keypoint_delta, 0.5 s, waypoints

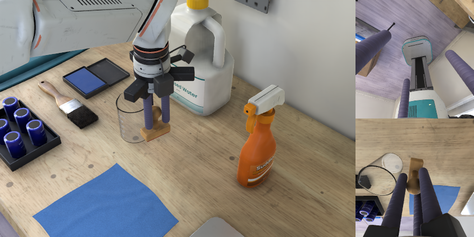R -50 573 623, 0 100 1, 100 0 0, 28. L -628 380 462, 0 100 0, 100 0 -1, 116. Camera 664, 0 68 74, 100 0 0

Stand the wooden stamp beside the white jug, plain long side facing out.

R542506500522497545485500495 L500500500501500501501500501
